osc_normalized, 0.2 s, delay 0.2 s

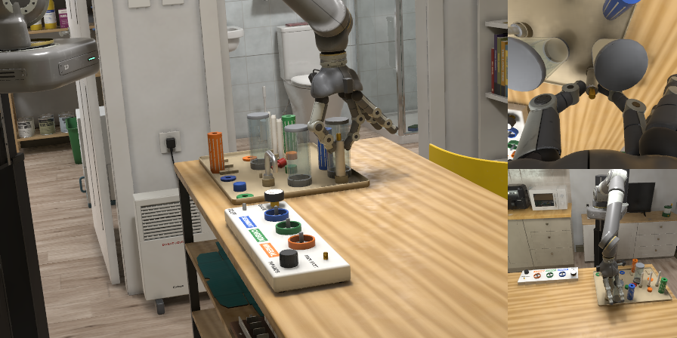R 678 250 101, 2 2 -100, 79 62 3, 19, tips 0 -23 176, 30 125 157, 0 19 179, -30 125 157. Base. Camera 951 -1618 534, -24 94 -25, 97 23 -7

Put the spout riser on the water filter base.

[0.000, 0.000, 0.000, 0.000, 0.000, 0.000, 0.99, 0.000, 0.047, -0.017, 0.000, -0.040, 0.039, 0.000, -0.073, -0.029, 0.000, -0.044, 0.037, 0.000, 0.000, 0.000]
